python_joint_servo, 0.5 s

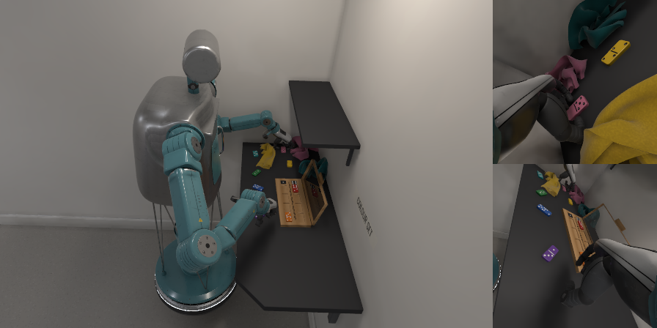R joints 34 65 -61 134 40 -49 19, 343 -176 58, 0 0 -100, 65 76 0, 23, tips 17 21 107, 17 73 108, 6 44 74. L joints 4 26 8 104 24 -65 -5, 458 392 -2, 1 11 -99, -100 5 0, 23, tips 16 -20 106, 17 -72 107, 6 -44 74. Torso joints 309. Base. Camera 262 -981 961, 0 79 -61, 100 2 3
right.servo_j([0.586, 1.130, -1.070, 2.330, 0.695, -0.852, 0.333])
right.gripper.move(0.023)
right.move_thumb(0.017, 0.021, 0.107)
right.move_index(0.017, 0.073, 0.108)
right.move_middle(0.006, 0.044, 0.074)
left.servo_j([0.062, 0.450, 0.138, 1.823, 0.414, -1.141, -0.089])
left.gripper.move(0.023)
left.move_thumb(0.016, -0.020, 0.106)
left.move_index(0.017, -0.072, 0.107)
left.move_middle(0.006, -0.044, 0.074)
torso.move(0.309)
base.move(0.000, 0.000, 0.000)

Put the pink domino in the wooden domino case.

right.servo_j([0.587, 1.128, -1.070, 2.329, 0.697, -0.854, 0.332])
left.servo_j([0.064, 0.448, 0.134, 1.807, 0.413, -1.127, -0.093])
left.move_index(0.017, -0.073, 0.107)
left.move_middle(0.006, -0.044, 0.075)
